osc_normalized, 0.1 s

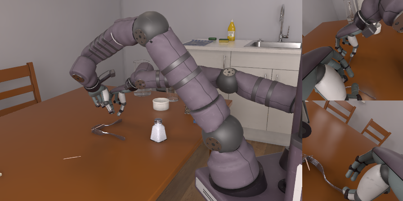R 692 390 63, 7 19 -98, 73 65 18, 20, tips 15 24 140, 23 59 140, 6 60 140, -9 32 70, -22 32 63. L 531 428 123, -8 -36 -93, -98 18 1, 5, tips 16 -27 122, 16 -58 123, 7 -35 80, -9 -32 70, -22 -32 63. Camera -632 621 540, 91 -28 -30, -30 -95 -3

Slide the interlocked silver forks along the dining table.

[0.001, -0.002, -0.048, 0.000, 0.000, 0.000, 0.65, 0.000, 0.000, 0.000, 0.000, 0.000, 0.000, 0.000, 0.000, 0.000, 0.000, 0.000, 0.000, 0.000, 0.000, 0.000, 0.000, 0.000, 0.000, 0.000, 0.000, 0.000, 0.91, 0.000, 0.000, 0.000, 0.000, 0.000, 0.000, 0.000, 0.000, 0.000, 0.000, 0.000, 0.000, 0.000, 0.000, 0.000]
